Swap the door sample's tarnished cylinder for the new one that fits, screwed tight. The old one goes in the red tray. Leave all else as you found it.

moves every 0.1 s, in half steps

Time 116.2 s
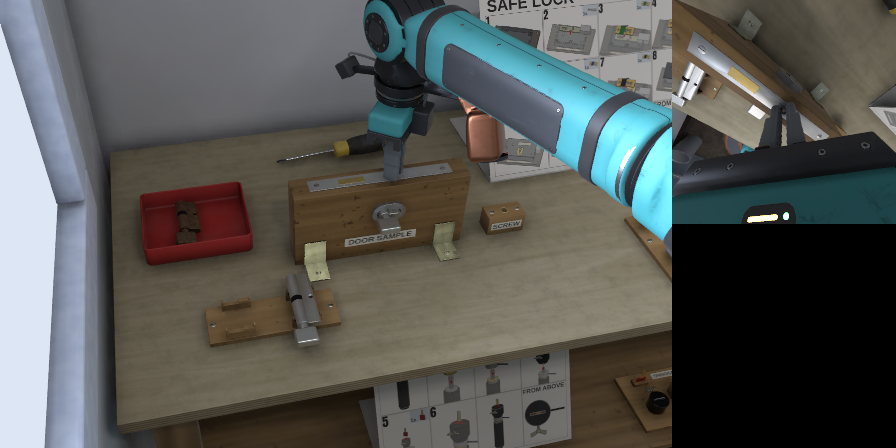C542 R526664458500600500541500591008

R499496497499410502510
R501496498499378502508
R501496498500368500500
R501496498502368501500
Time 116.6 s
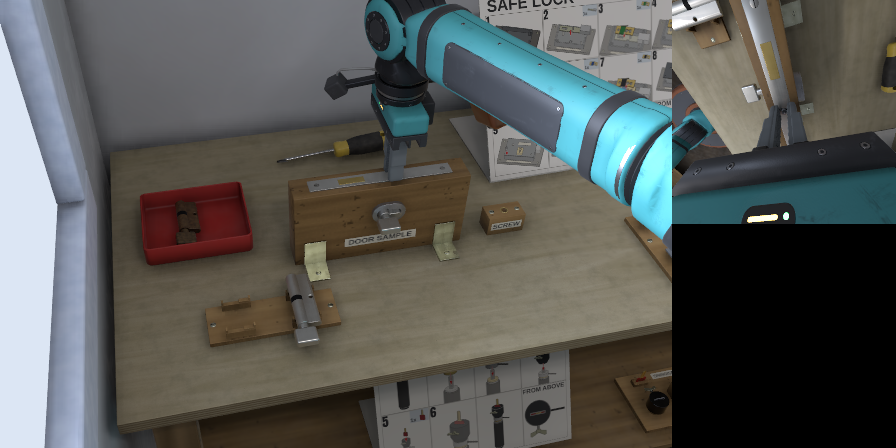C542 R526664458500600499469501595017

R501496498502368501500
R501496496502370501500
R501498496500372500500
R499498496500372500500
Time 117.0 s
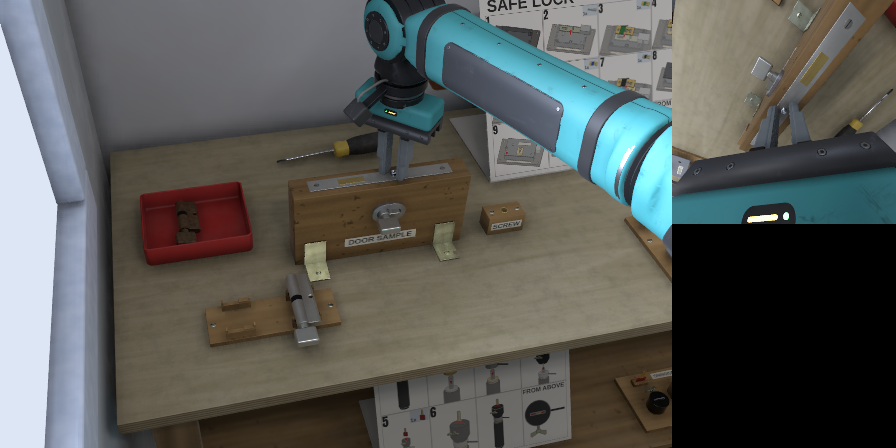C542 R526664458500600499410501543016

R499498497501372503500
R501496498501370503500
R501496496501370503500
R501498496500370500500
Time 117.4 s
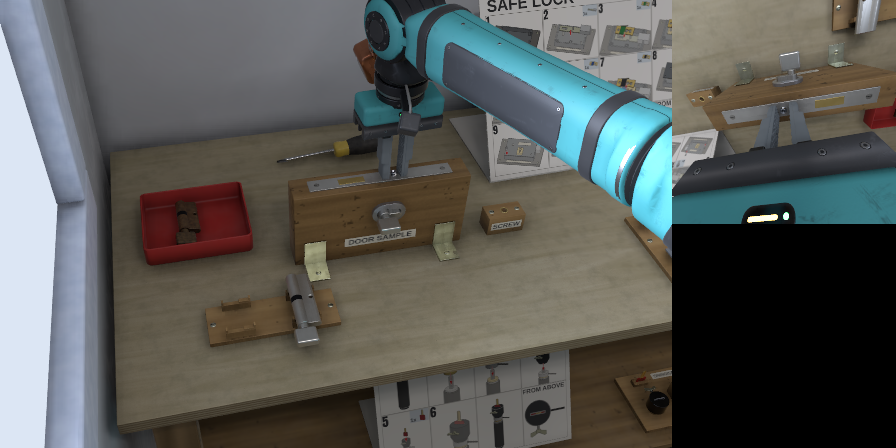C542 R526664458500600500407500464016

R501498496500372500500
R501498498500372500500
R501496498499372502500
R501496498499370502500
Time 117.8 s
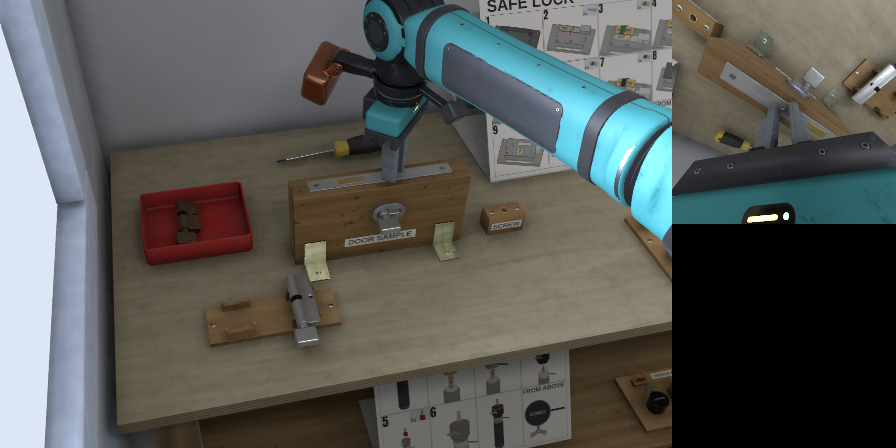C542 R526664458500600500462500408016

R501496498499370502500
R501498498499370502500
R501498496500372500500
R501498496500372500500
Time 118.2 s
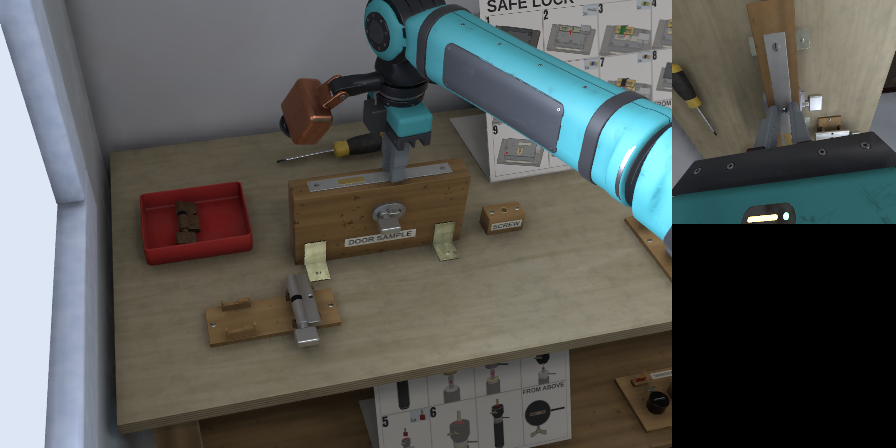C542 R526664458500600500541500409016

R501496498500372500500
R501496498500372500500
R501498498500370500500
R501498496500370500500
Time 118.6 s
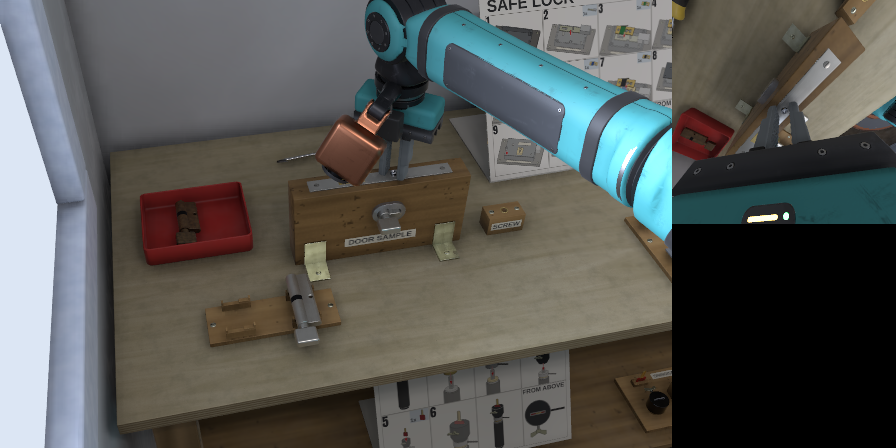C542 R526664458500600500594500467016

R501498498498384499500
R501496498498426499500
hold
R499498496500492500500
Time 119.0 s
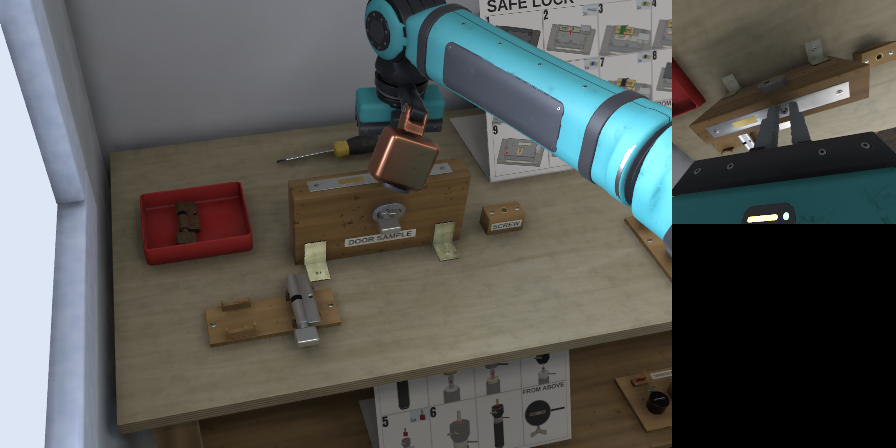C542 R526664458500600499600500510016

hold
hold
R501496498
R501496498500514500484
R501496498500554500500
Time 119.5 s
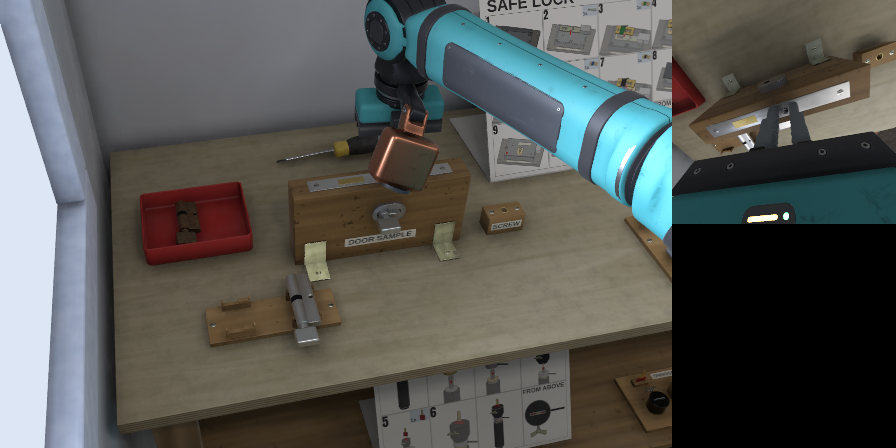C542 R526664458500600499600500508010

R501498498500596500500
R499498497500622500500
R499498497500630500500
R499498497502630501500
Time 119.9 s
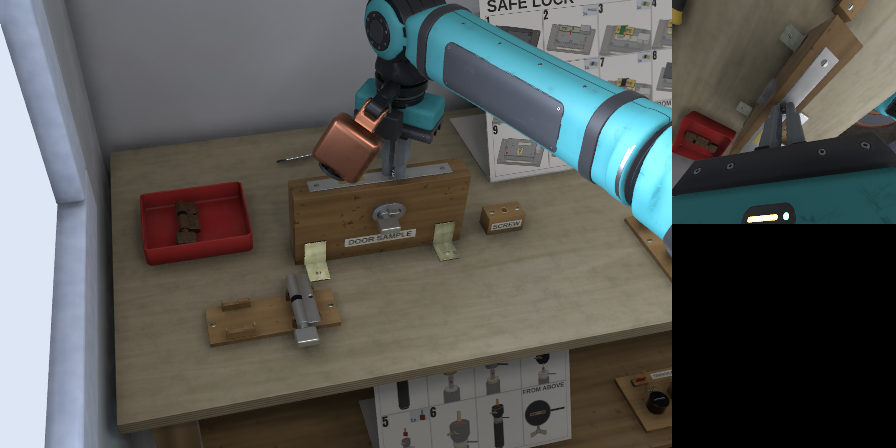C542 R526664458500600499584499445008

R499498497502630501500
R499498497502630501500
R499498497502630501500
R499498497502630501500
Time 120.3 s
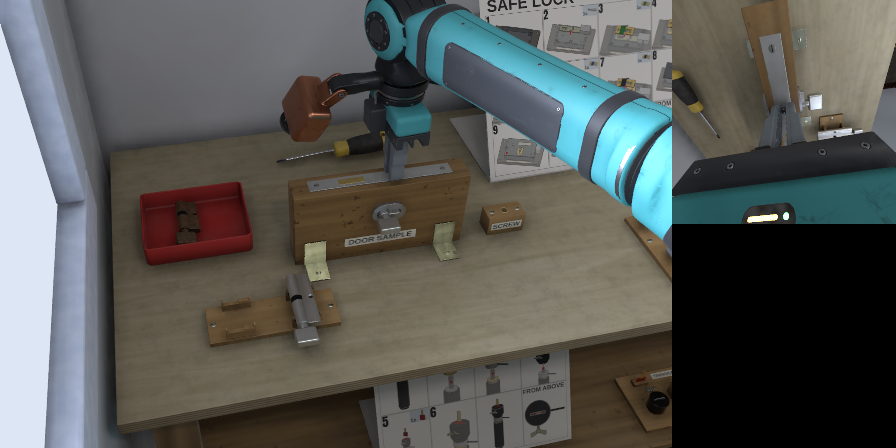C542 R526664458500600499517499401008

R499498497502628501500
R499496497502628501500
R499496497502628501500
R499496497502630501500
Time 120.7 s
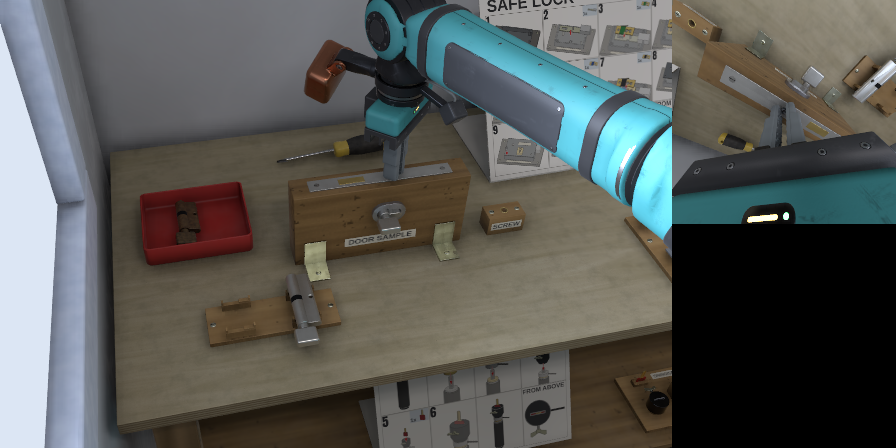C542 R526664458500600499441499419008

R499496497500630500500
R499496497500630500500
R499496497501630498500
R499496497501630498500
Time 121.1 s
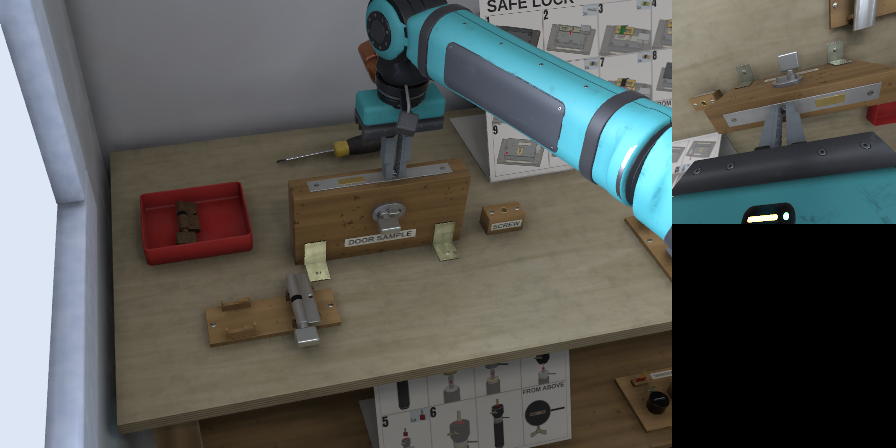C542 R526664458499600499401499488008

R499496497501628498500
R499496497500628500500
R499496497501628498500
R499496497501630498500
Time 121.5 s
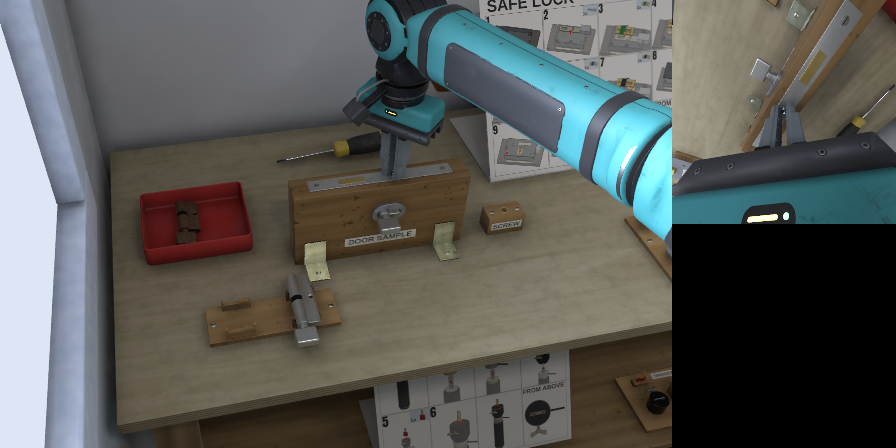C542 R526664458500600500423500564008

R499496497500630500500
R499496497500630500500
R499496497500630500500
R499496497500630500500
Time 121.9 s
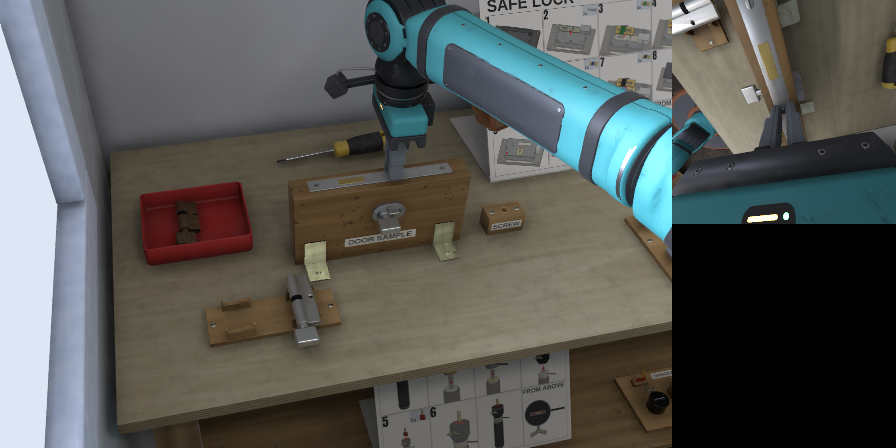C542 R526664458500600500493500600008

R499496497500622500500
R499496497499556502500
R499496497499468502510
R499496497499400502508
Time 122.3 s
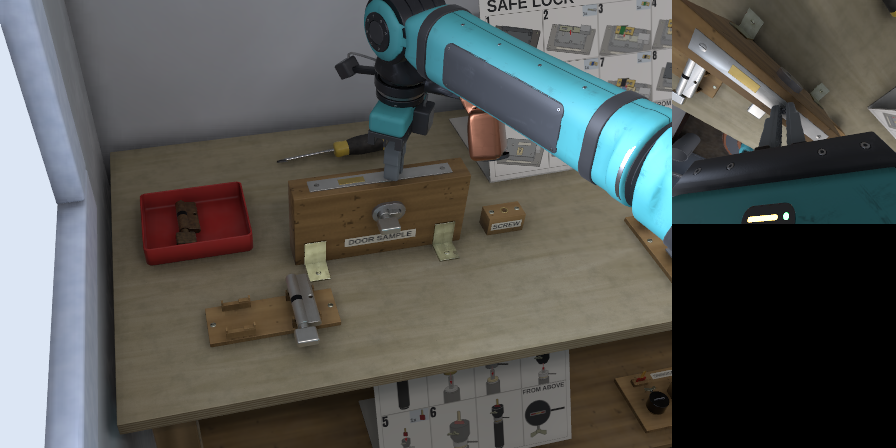C542 R526664458500600500533500594016

R501496498500374500500
R501498496500370500500
R501498496502370501500
R501498496502370501500
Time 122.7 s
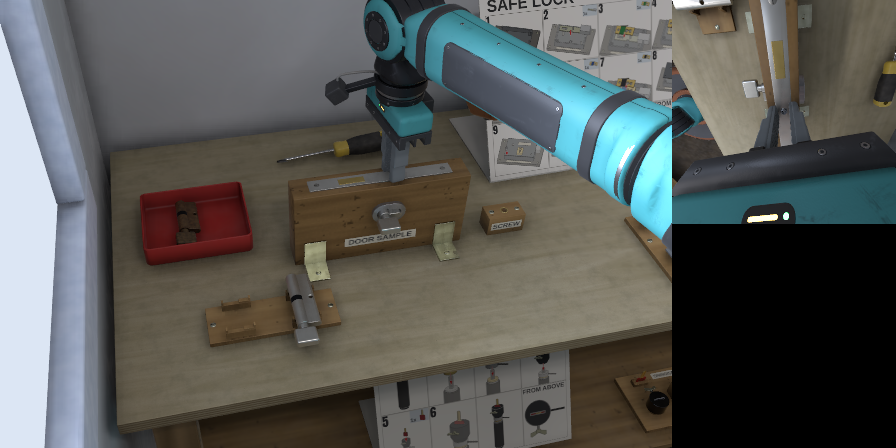C542 R526664458500600499456501590016

R501496498502372501500
R501496498500372500500
R501496498500372500500
R501498496499370502500
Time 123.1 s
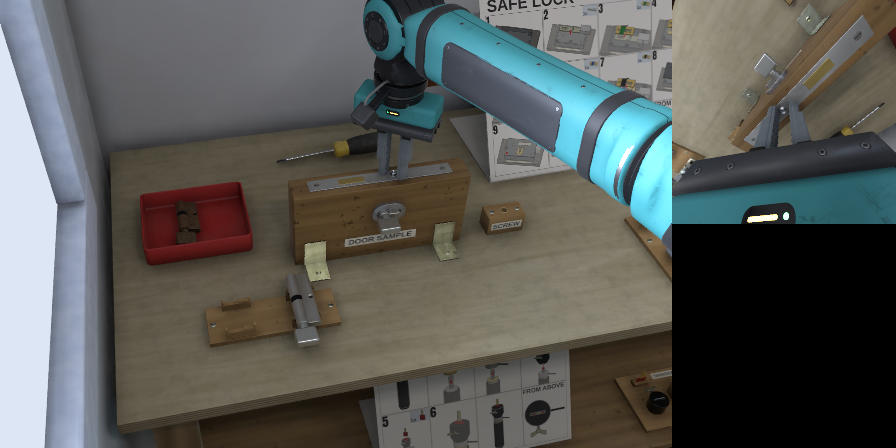C542 R526664458500600499405501530016

R501498496501370503500
R501498496501370503500
R501496498502372501500
R501496498500372500500
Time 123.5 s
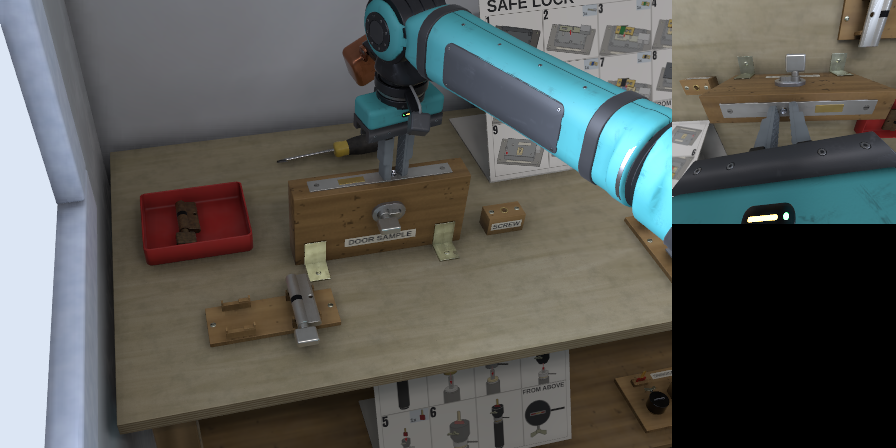C542 R526664458500600500413500451016

R501496498500372500500
R501498496499370502500
R501498496499370502500
R501498498499370502500
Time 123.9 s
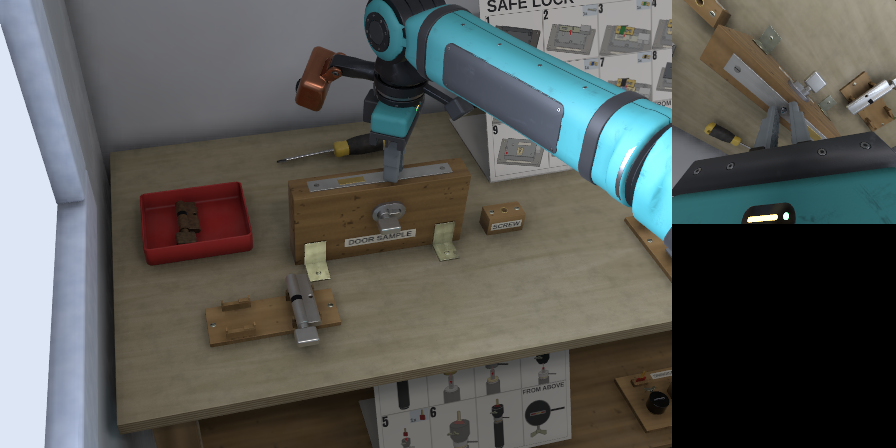C542 R526664458500600500476500403016

R499496497500372500500
R499496497500372500500
R501496496500372500500
R501498498500370500500
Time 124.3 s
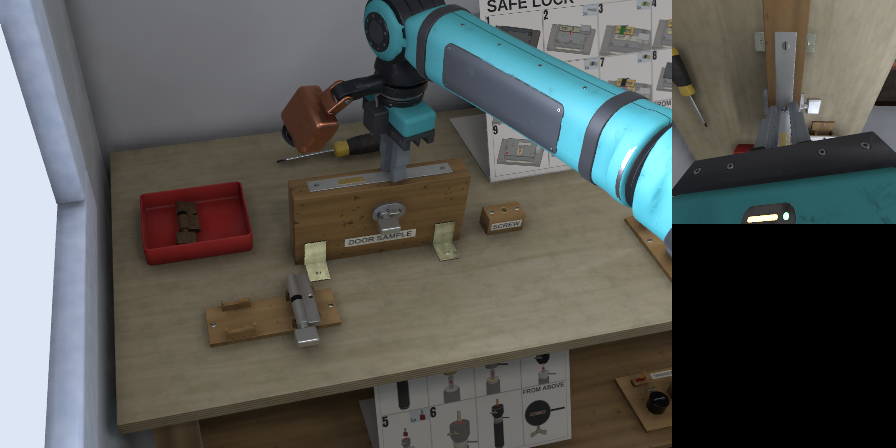C542 R526664458500600500553500415016

R501498498500370500500
R501498498498372499500
R501498498498372499500
R501498498500392500500
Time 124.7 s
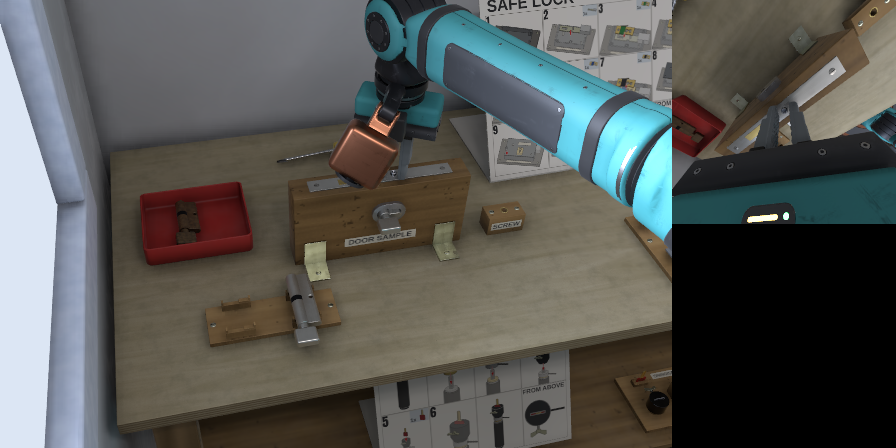C542 R526664458500600500598500481016

R501496496500434500500
R501496496
hold
R499498497500500500500
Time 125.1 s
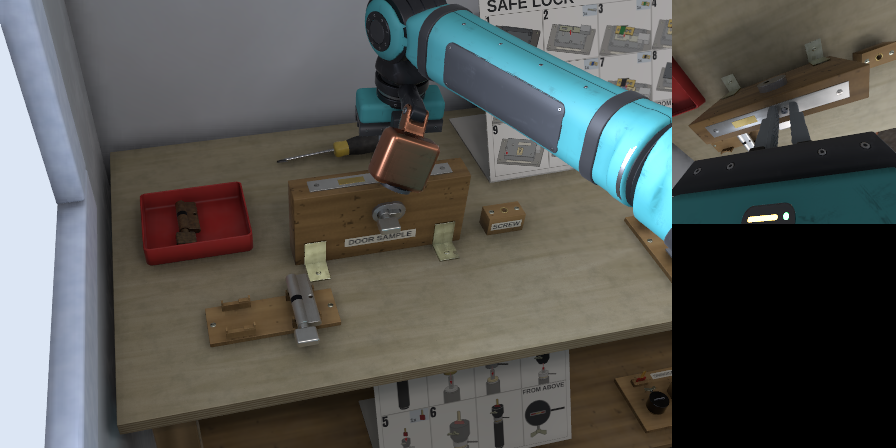C542 R526664458500600500600500510016

hold
hold
R501498496500546500484
R501498498500590500500
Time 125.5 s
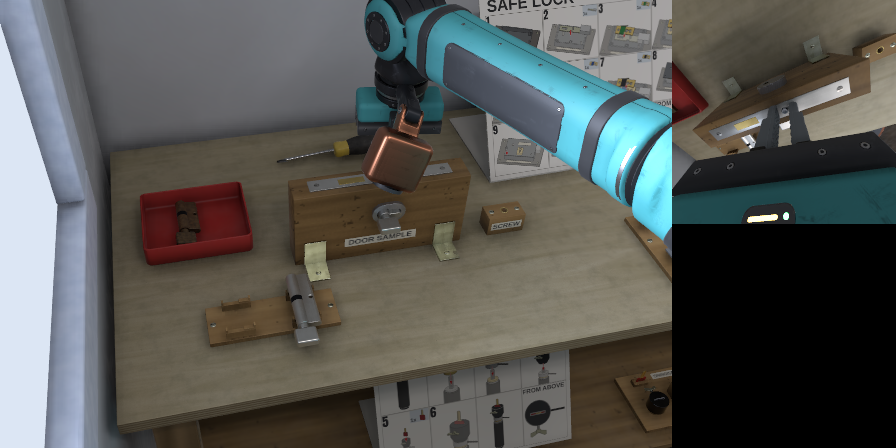C542 R526664458500600500600500495009

R501496498500622500500
R499496497500628500500
R499496497500630500500
R499496497500630500500
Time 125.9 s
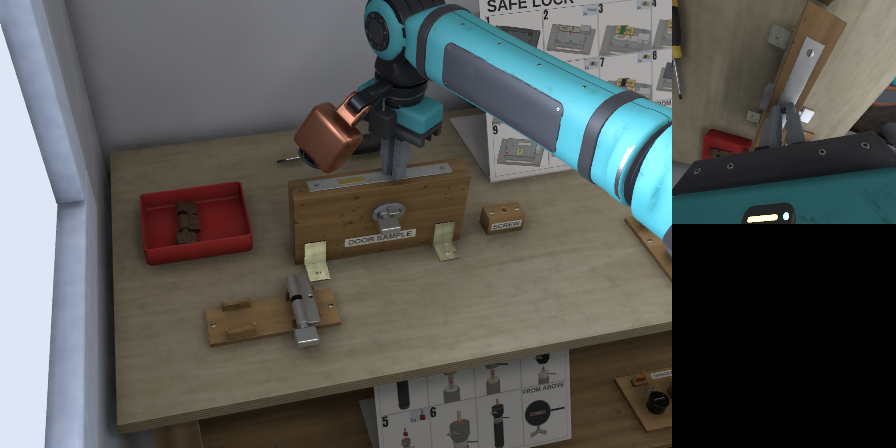C542 R526664458500600499566499425008

R499496497502630501500
R499496497502630501500
R499496497502630501500
R499496497502630501500
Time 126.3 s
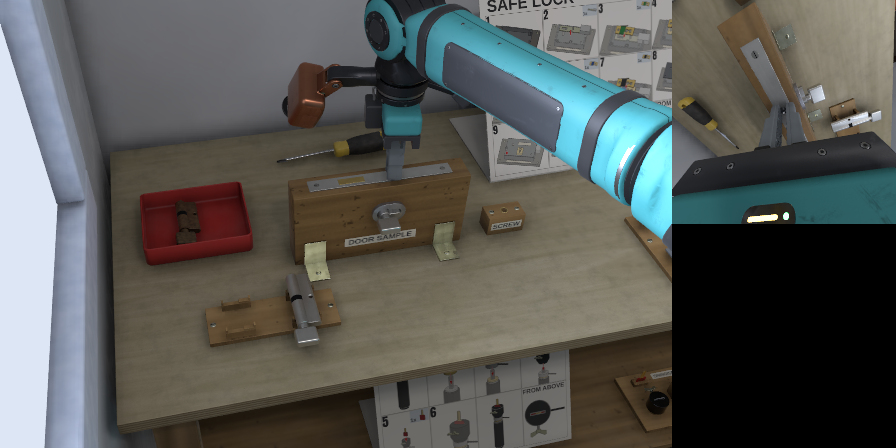C542 R526664458500600499491499400008

R499496497502630501500
R499496497502628501500
R499496497503628499500
R499496497503630499500
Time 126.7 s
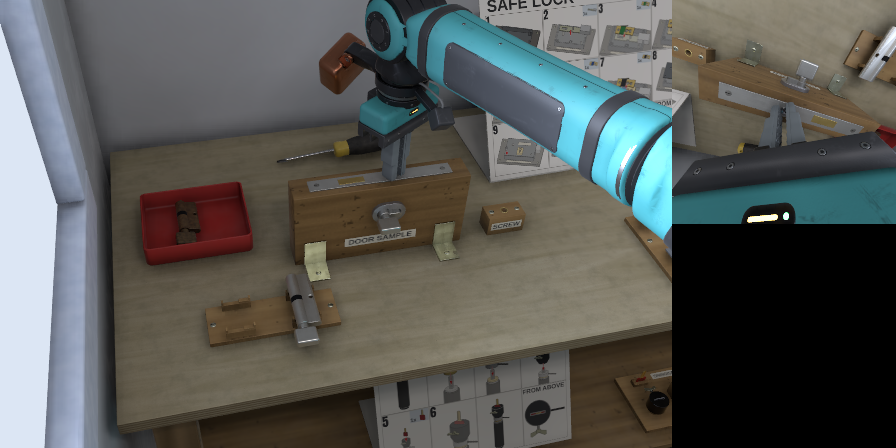C542 R526664458500600499422500438008

R499496497501630498500
R499496497500630500500
R499496497500628500500
R499496497502628501500
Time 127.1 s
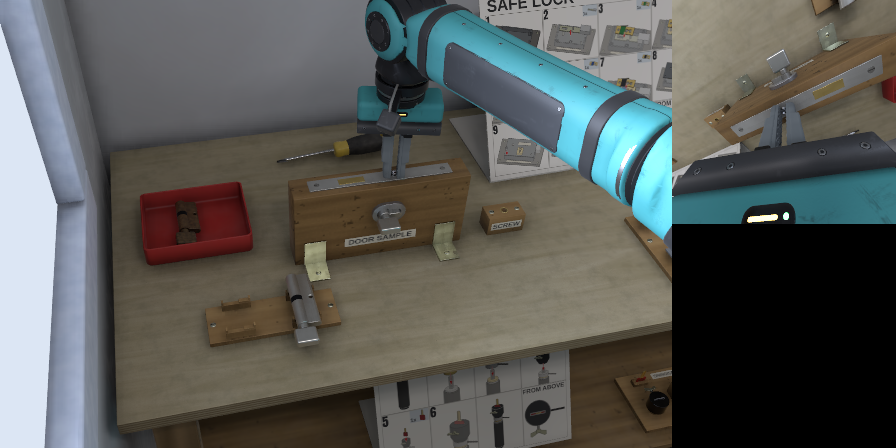C542 R526664458500600499401500514008

R499496497501630498500
R499496497501630498500
R499496497500630500500
R499496497500628500500
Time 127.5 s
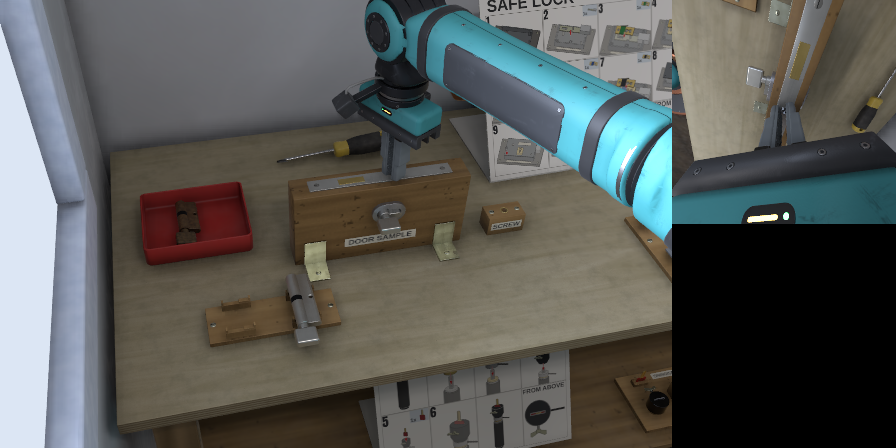C542 R526664458500600500442500582008

R499496497500630500500
R499496497500630500500
R499496497500630500500
R499496497500628500500
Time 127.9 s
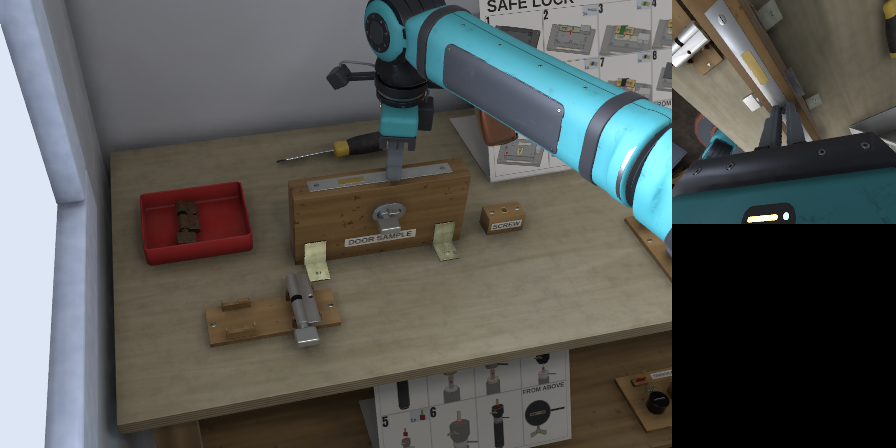C542 R526664458500600500520500598008

R499496497499572502500
R499496497499486502500
R499496497499410502510
R499496497500378500508
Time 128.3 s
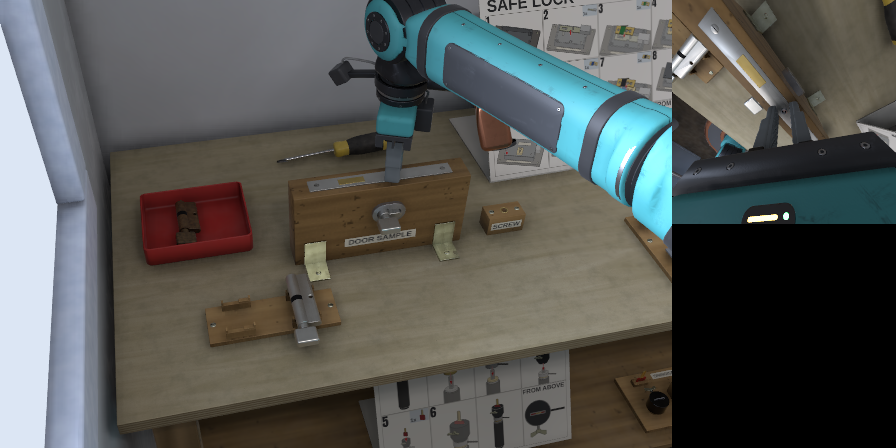C542 R526664458500600499510501600018

R499496497500370500500
R501496496502370501500
R501496496501370503500
R501496496502370501500
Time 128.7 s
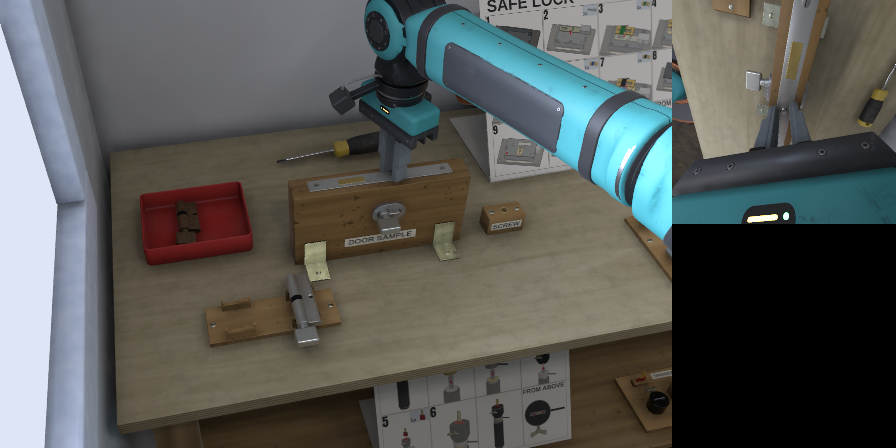C542 R526664458500600499434500575016

R501498498500372500500
R501498498500372500500
R501498498500372500500
R501496496501370503500
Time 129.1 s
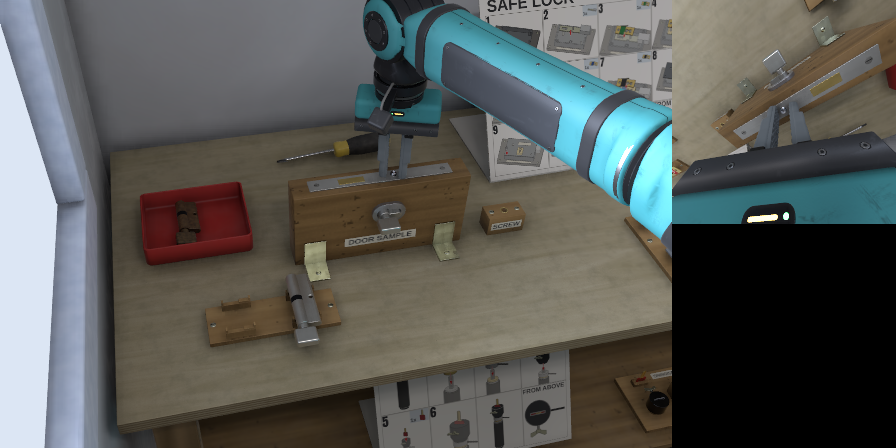C542 R526664458501600499400501504016

R501496496501370503500
R501498496501370503500
R501498498500372500500
R501498498500372500500
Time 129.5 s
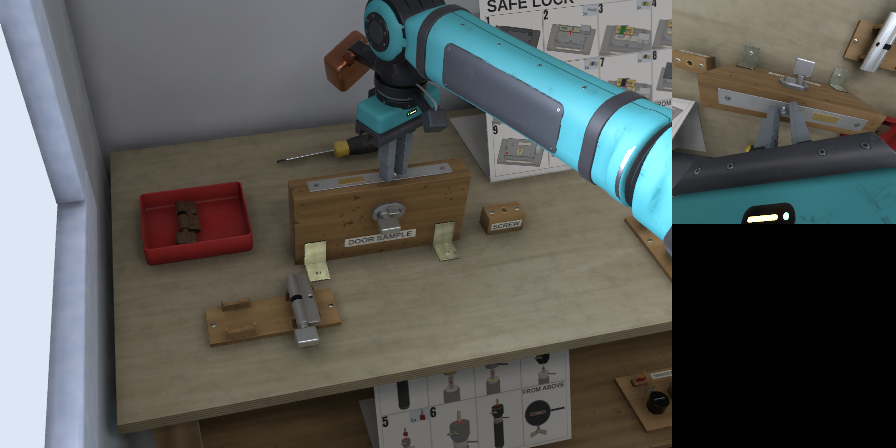C542 R526664458500600500428500430016

R501496498499372502500
R501496498499370502500
R501496496499370502500
R501498498500370500500
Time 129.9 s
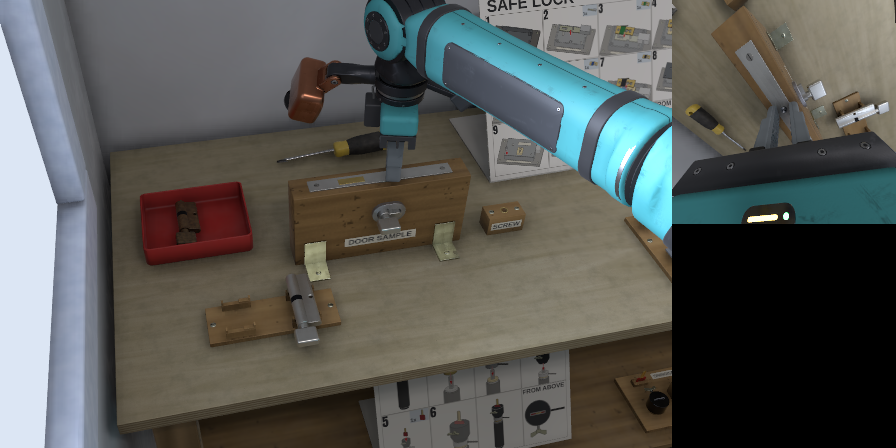C542 R526664458500600500502500400016

R501498498500372500500
R501498498500372500500
R501498496499372502500
R501496496499370502500
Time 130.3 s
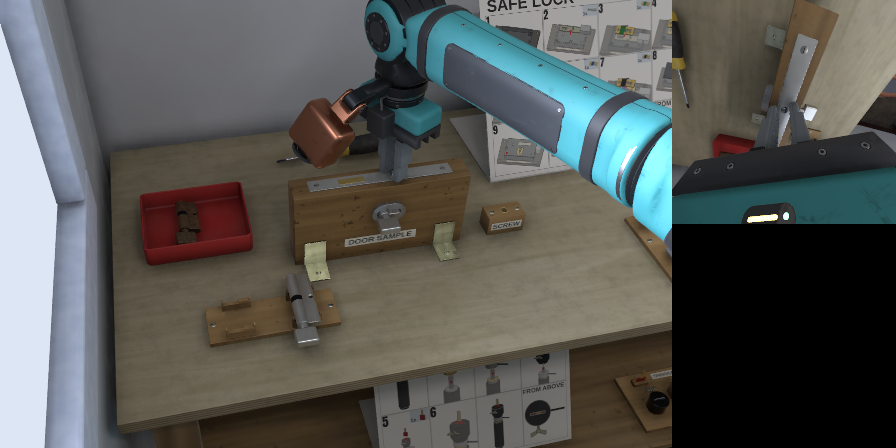C542 R526664458500600500574500432016

R501496498500370500500
R499496497500372500500
R499498497500386500500
R501498498500426500500
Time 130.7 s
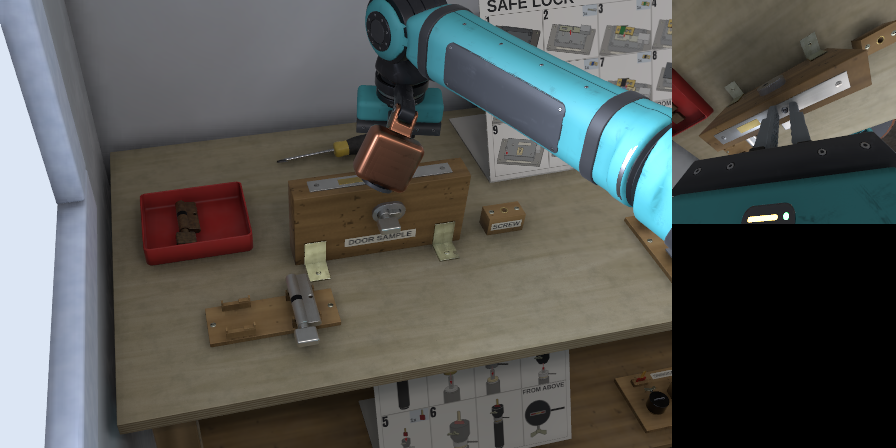C542 R526664458499600500600501502016

R501498498501466498500
hold
hold
hold
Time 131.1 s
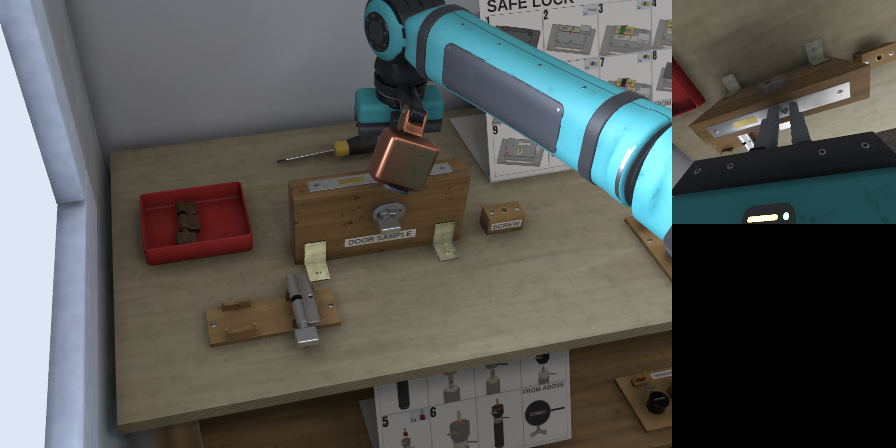C542 R526664458500600500600500510016

R501496496500546500484
R501496496500590500500
R501498496500622500500
R499498497500628500500
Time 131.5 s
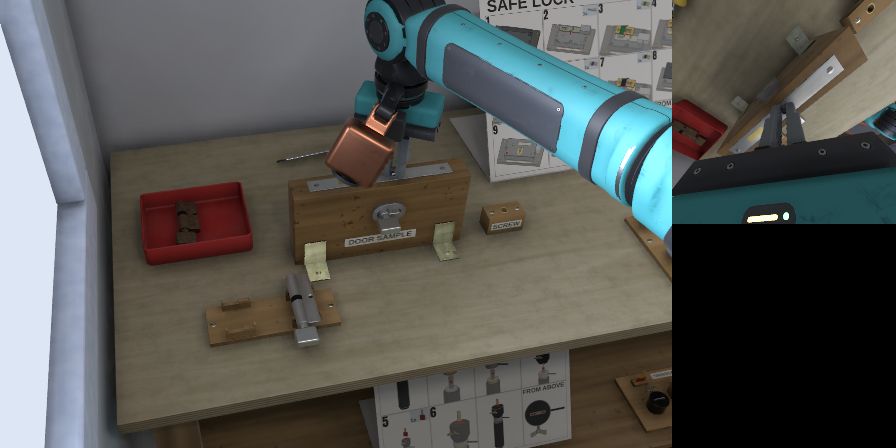C542 R526664458500600500591500458008

R499498497500630500500
R499496497502630501500
R499496497502630501500
R499496497501630503500
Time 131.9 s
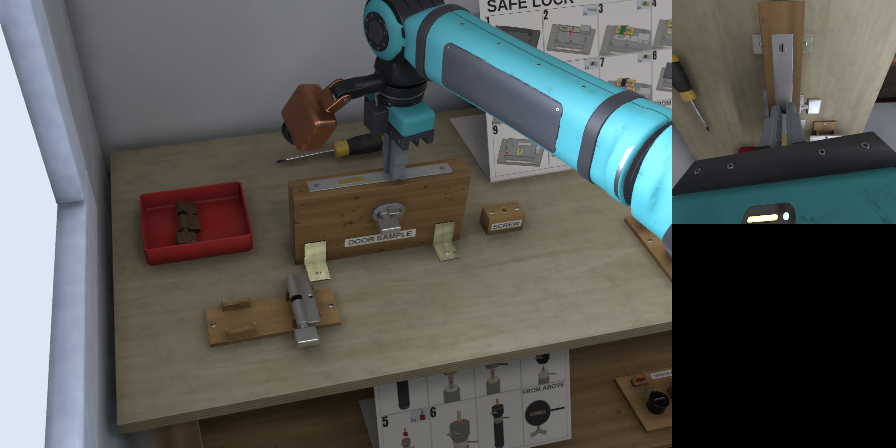C542 R526664458501600499531499405008

R499496497501630503500
R499496497502630501500
R499496497502628501500
R499496497502628501500
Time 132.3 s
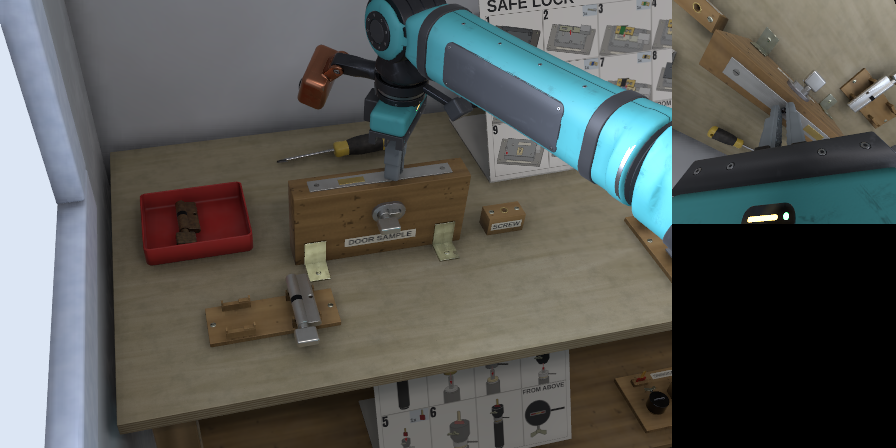C542 R526664458500600499453499412008

R499496497502630501500
R499496497503630499500
R499496497501630498500
R499496497501628498500
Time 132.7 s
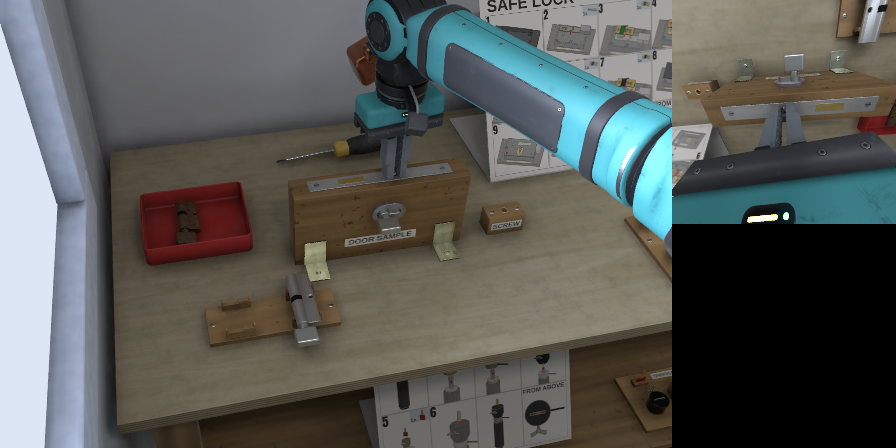C542 R526664458500600499403500474008

R499496497500630500500
R499496497503630499500
R499496497501630498500
R499496497501628498500
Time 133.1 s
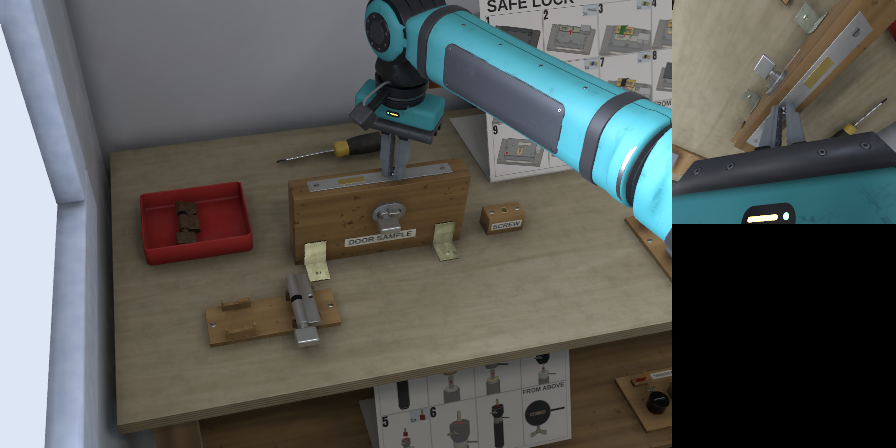C542 R526664458500600500415500552008

R499496497500628500500
R499496497500630500500
R501496498500630500500
R501496498500630500500
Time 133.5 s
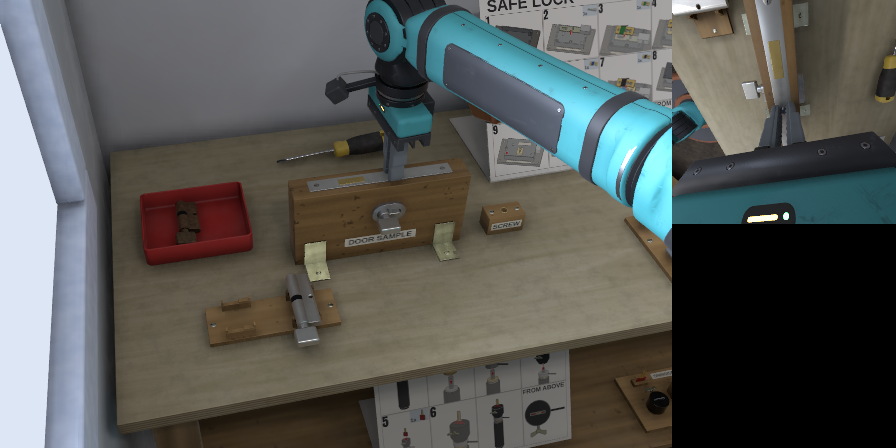C542 R526664458500600500479500598008

R501496498500628500500
R499496497500628500500
R499496497500600500500
R499496497500558500500
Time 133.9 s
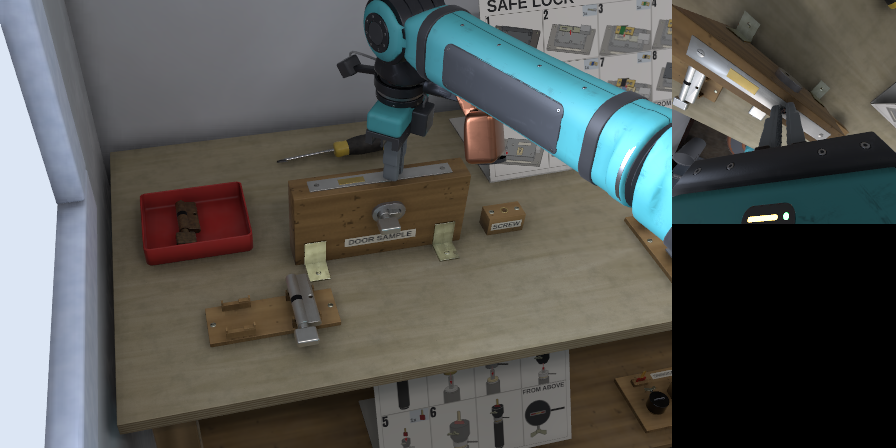C542 R526664458500600500549500587008

hold
hold
hold
R501496498499498502512
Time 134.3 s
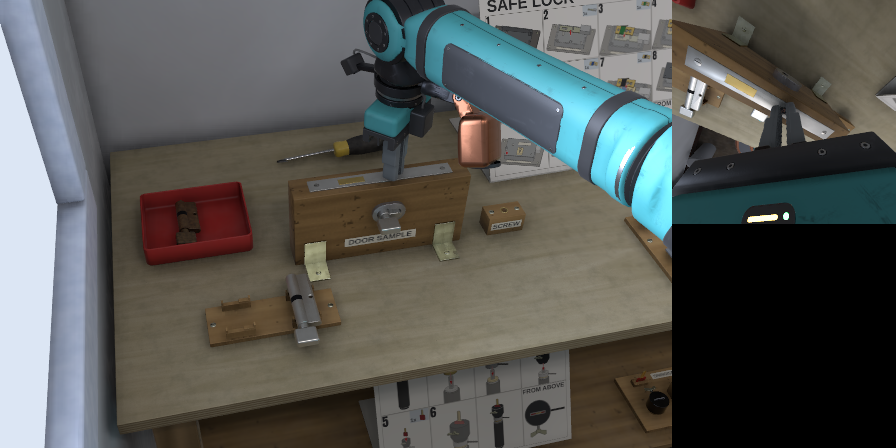C542 R526664458500600500553500585008

hold
hold
hold
R501494496
R501480496
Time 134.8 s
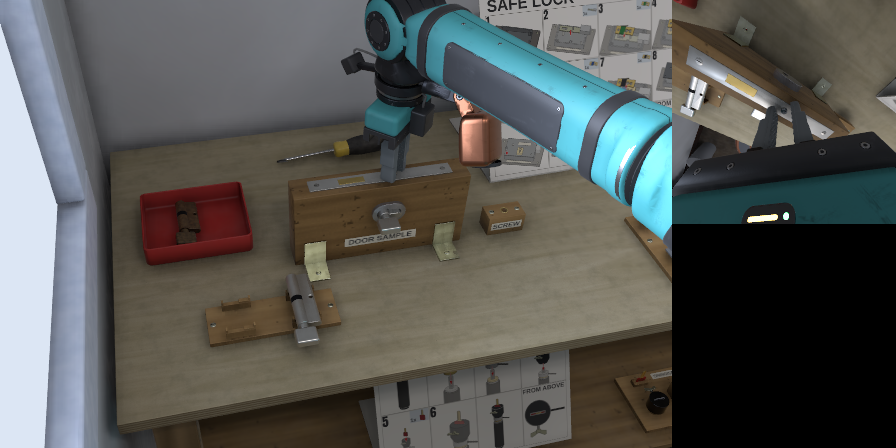C542 R526664458500600500552501585020

R500468500500492500540
R499466508501468498500
R498474518501440498500
R496486528501410496500
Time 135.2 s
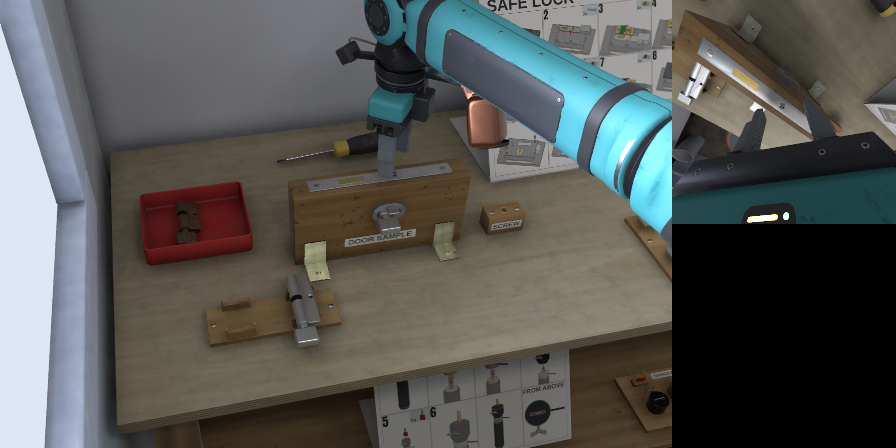C542 R526659460500600500537500593061

R494492534504390495500
R495496537504378495500
R495496538504374495500
R495498538504374495500
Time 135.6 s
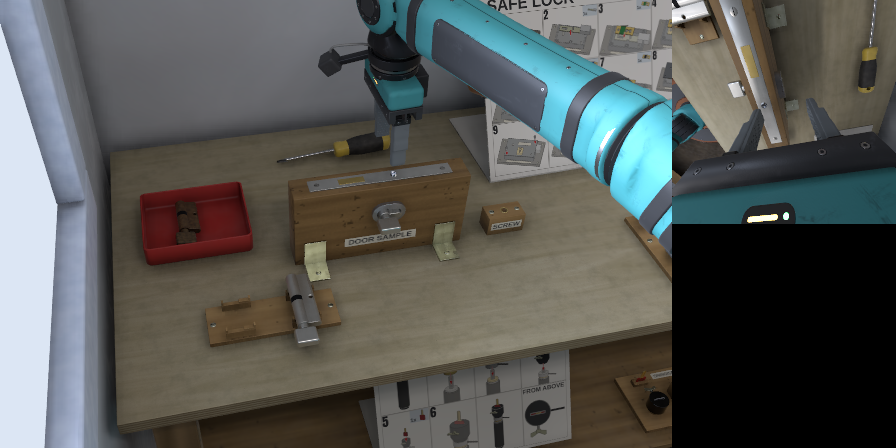C542 R524659466503600502466499594060

R492496540506374496500
R492496540505374498500
R492496540507374498500
R492496540506374500500
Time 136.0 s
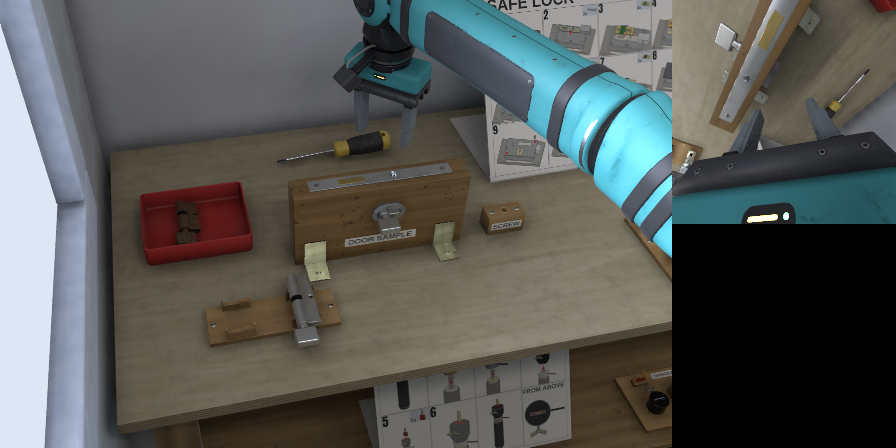C542 R523659474501600506409499541060

R493496538508374501500
R491498537508374503500
R490498539508374503500
R491496537508374503500
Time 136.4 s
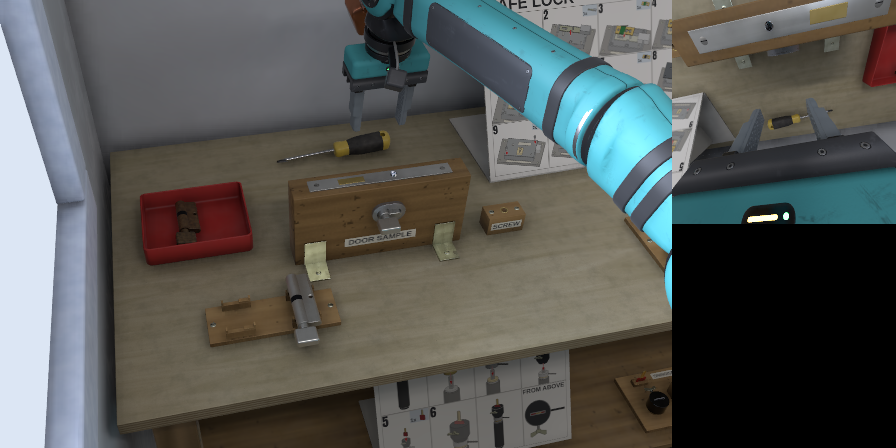C542 R521659481494599509407498464060

R492498540507376505500
R495506543505382504500
R498520552505392504500
R506538566503408503500
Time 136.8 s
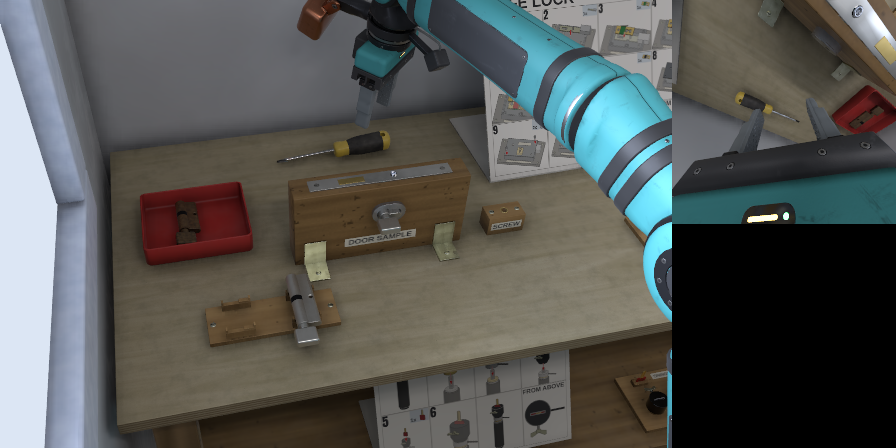C542 R520660490487599505456499410060

R512554579502420505500
R519566590501432504500
R522574593501436504500
R523576595501440503500
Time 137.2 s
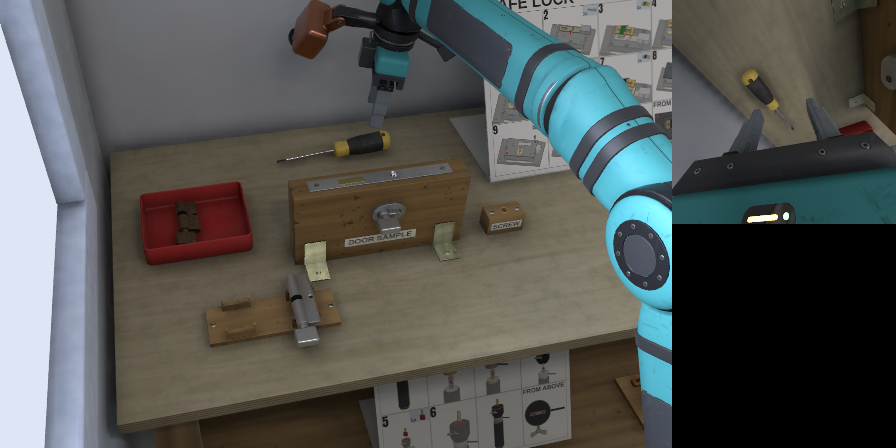C542 R522671505484599499501499400060

R521572588501446503500
R515548559500464500500
hold
hold
